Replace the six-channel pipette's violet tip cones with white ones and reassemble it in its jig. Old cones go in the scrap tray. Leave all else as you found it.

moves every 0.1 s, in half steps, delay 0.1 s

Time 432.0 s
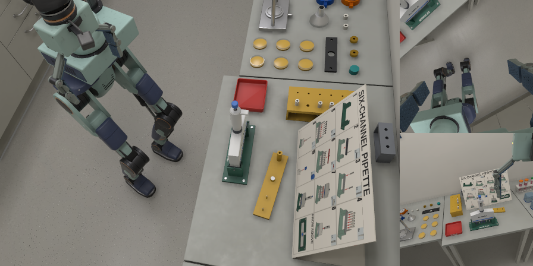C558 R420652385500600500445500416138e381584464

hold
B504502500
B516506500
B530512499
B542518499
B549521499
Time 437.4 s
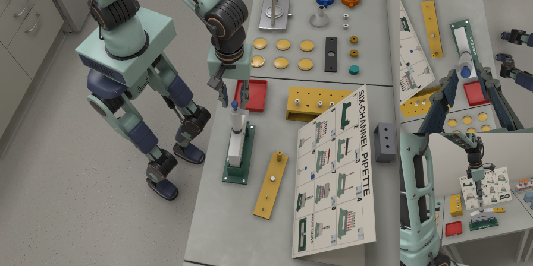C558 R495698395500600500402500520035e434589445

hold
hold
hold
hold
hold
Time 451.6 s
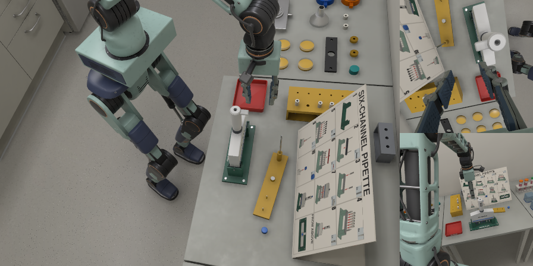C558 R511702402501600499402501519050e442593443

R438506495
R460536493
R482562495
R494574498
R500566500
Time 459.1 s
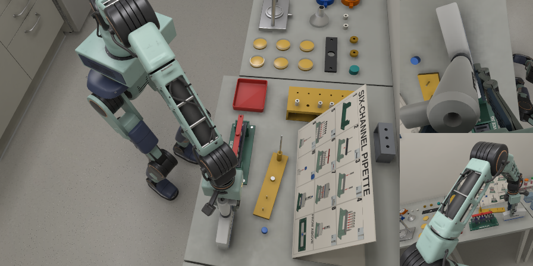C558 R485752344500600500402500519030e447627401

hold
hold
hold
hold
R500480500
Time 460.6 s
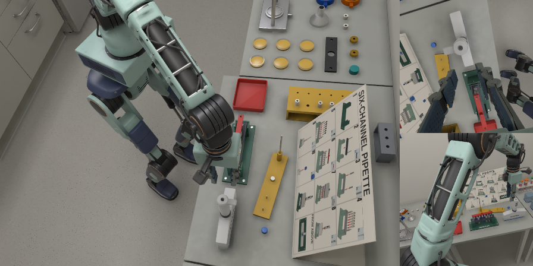C558 R486713350500600500402500520038e440609414

R522510599
R521530600
R522542599
R523546597
R523546597
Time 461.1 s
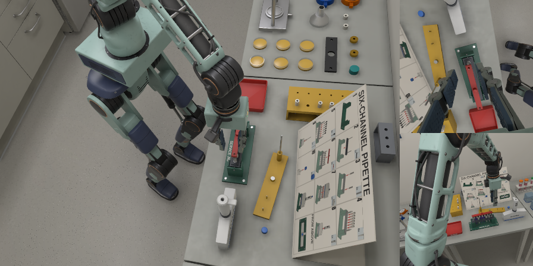C558 R492719376500600499402500520038e441599428

R520544591
R518538580
R513530561
R509520542
R505510521
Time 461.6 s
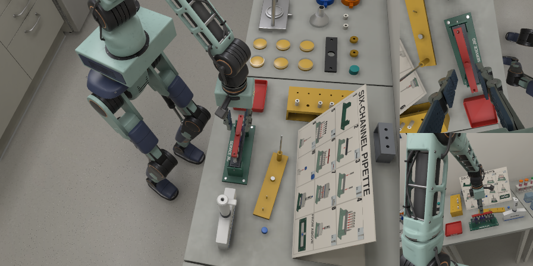C558 R497729397500600499402500520038e445598435

hold
hold
hold
R496518499e501508485
R494536500
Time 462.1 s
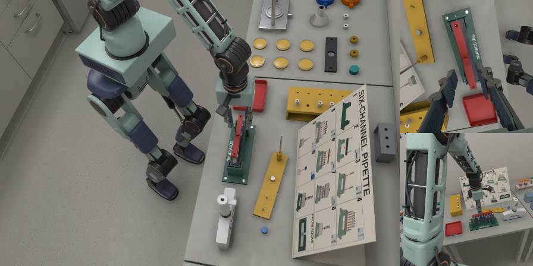C558 R497730399500600500402500520038e446598435

R496540499
R499534502
R500520500500502500500
hold
R500500500
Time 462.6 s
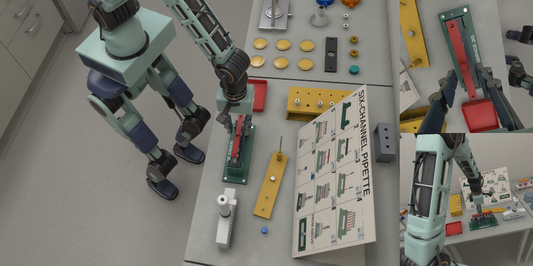C558 R496738399500600500402500520038e449601431

R500500500500500500472
hold
hold
hold
hold
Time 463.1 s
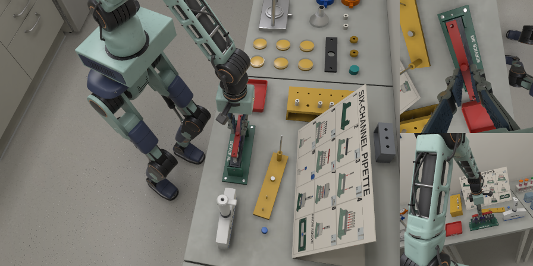C558 R496738399500600500402500520015e449601431

hold
R500500500500500500493
hold
hold
hold
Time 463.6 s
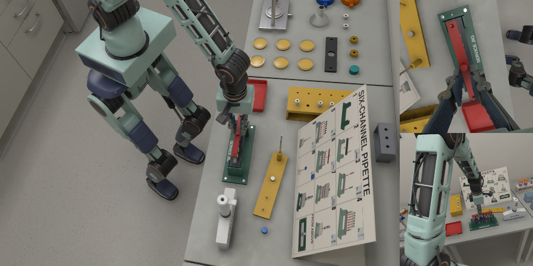C558 R496738399500600500402500520015e449601431

hold
R500482500
R502464501
R512456509
R528462517
R547490529
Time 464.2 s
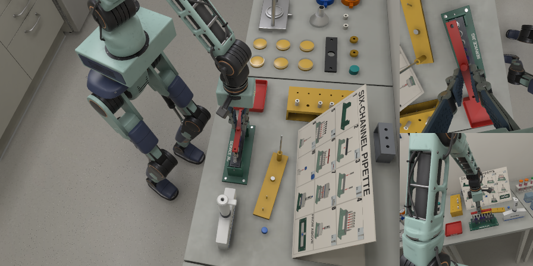C558 R498731400500600500402500521015e447599434

R560520538
R564550540
R562568539
R555580534
R549584529
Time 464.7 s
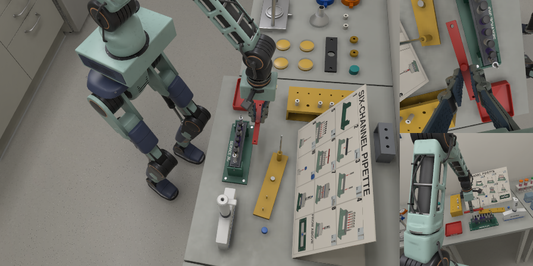C558 R514741410499600500402499520015e459605435

R537584525
R527578519
R515560510
R507544503e518530486
R502536501
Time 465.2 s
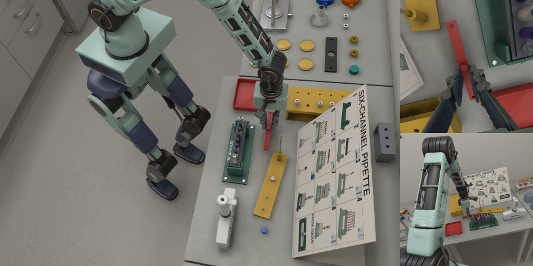C558 R522762415500600500402499520015e473619434

R498528499
R500516500
hold
hold
hold
R500500500500500500517
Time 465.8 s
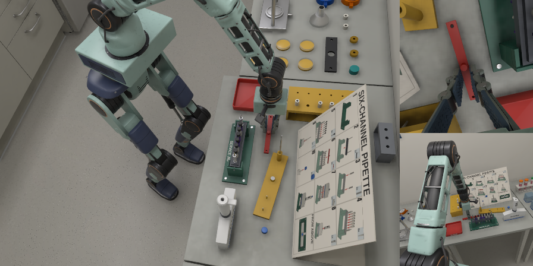C558 R522767415500600500402500520015e476623432

hold
hold
hold
hold
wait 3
R498480499
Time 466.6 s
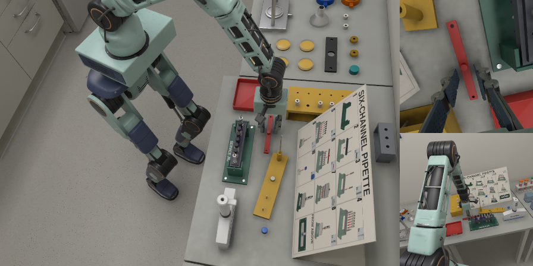C558 R522767415500600500402500520032e476623432

R498456499500500500494
R491428496
R482410495
R471400491
R460402487
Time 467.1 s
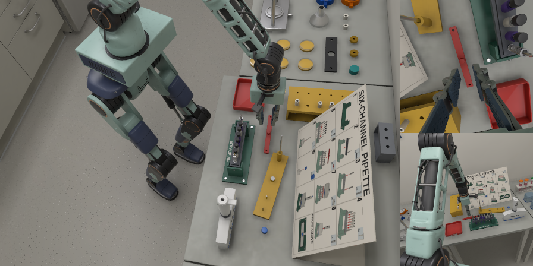C558 R519749414500600500402500520026e468613435

R446408484
R435420479
R430454477
R431488478
R451516483
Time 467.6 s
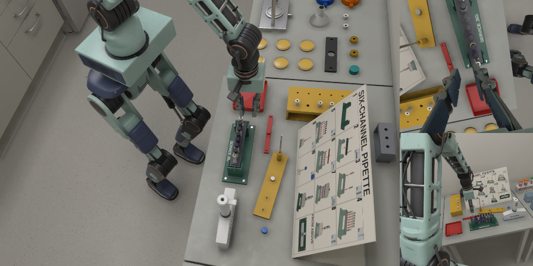C558 R503730409501600500402501520026e450598439

R476528491
R493522497
hold
hold
R500498500
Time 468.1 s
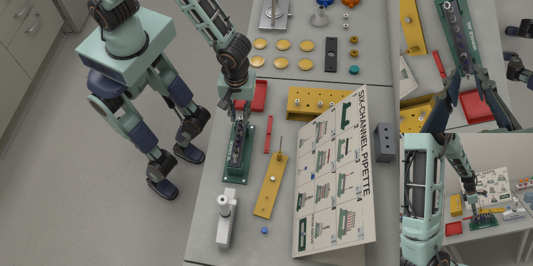C558 R498734407500600500402500520026e448598437

R500502500
R500516500
R500530500
R502534501
R500530500
R500518500
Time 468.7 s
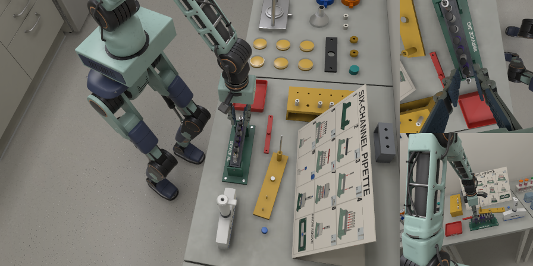C558 R498739407500600500402500520026e451600435

hold
hold
R500500500500500500483
hold
hold
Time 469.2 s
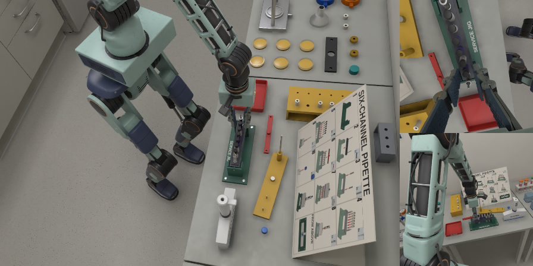C558 R498742407500600500402500520025e452601434

hold
R500500500500500500496
hold
hold
hold
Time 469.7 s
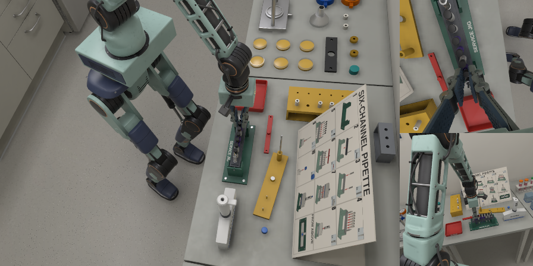C558 R498742407500600500402500520011e453601434

R500480500e484492502
R500460500
R502438501
R507426503
R524428511
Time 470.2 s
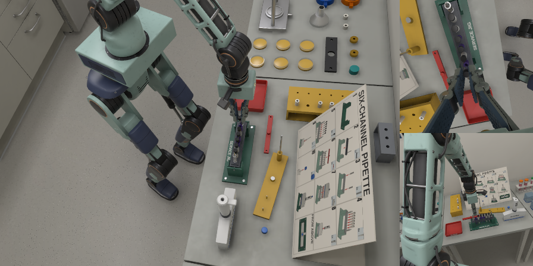C558 R498732407500600500402500520011e448598437

R545440522
R569468531
R586492539
R593514542
R594526545
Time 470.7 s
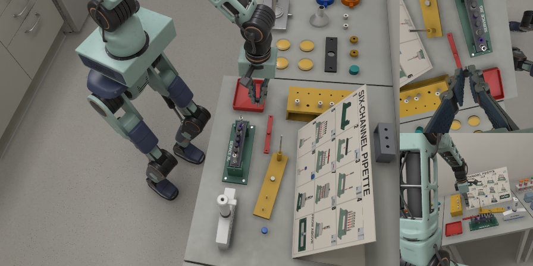C558 R515721415499600500402499520011e450597442

R593532542
R589534541
R582534538
R574530535e549542502
R556522526
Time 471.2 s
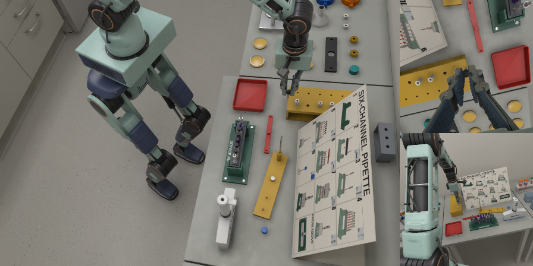C558 R539730426499600500402499520011e468609444

R537516516
R518508509
hold
hold
R501500498
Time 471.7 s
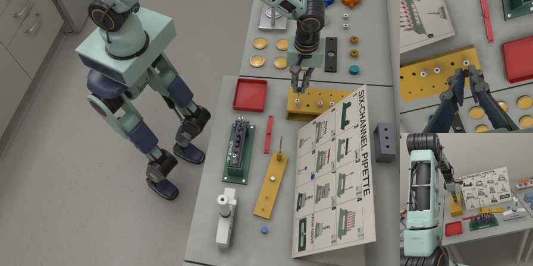C558 R546733430500600500402500520011e474614444

hold
R500502500
R498512499
R498526499
R500538500
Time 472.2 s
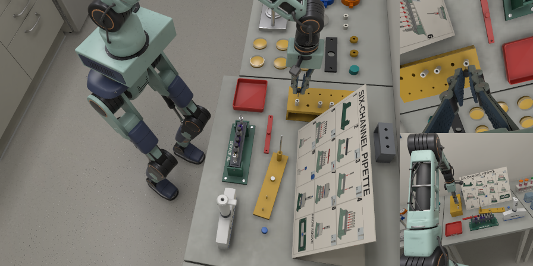C558 R546735430500600500402500520011e474615444

R500540500
R500536500
R498528499
R498516499
R500506500
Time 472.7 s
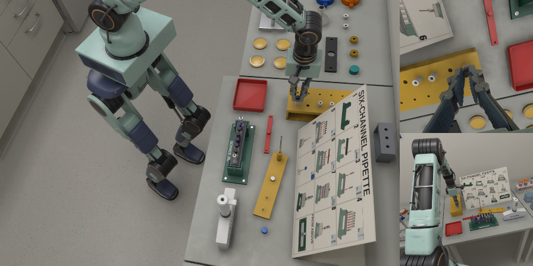C558 R545744430500600500402500520011e478619443

hold
hold
R500500500500500500515
hold
hold
hold
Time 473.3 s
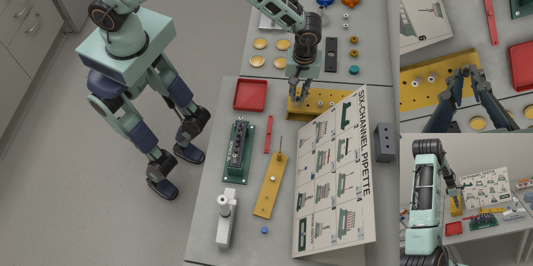C558 R546744430500600500402500520021e478620443

hold
hold
hold
hold
hold
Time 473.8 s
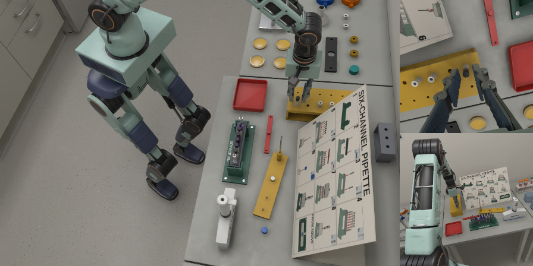C558 R545744430500600500402500520026e478620443

R500482500
R499462497
R487446484
R474440468
R457444451
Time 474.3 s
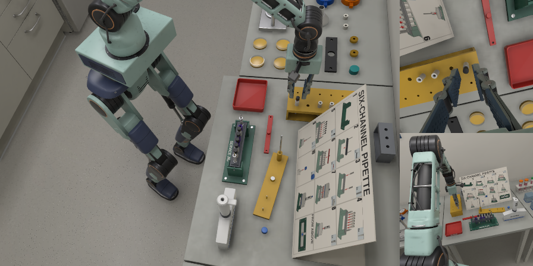C558 R545737428500600500402500520026e475616443

R443454442
R427468440
R418478445
R413488454e442466484
R407494462
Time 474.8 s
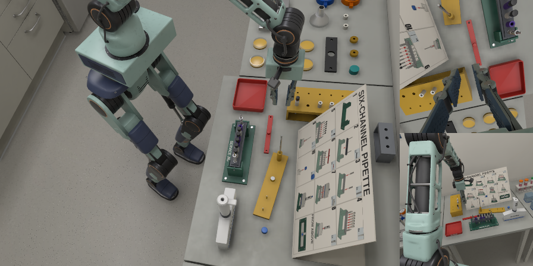C558 R528726414500600500402500520026e461605439

R405504474
R408516484
R423532494
R441542499
R463540501
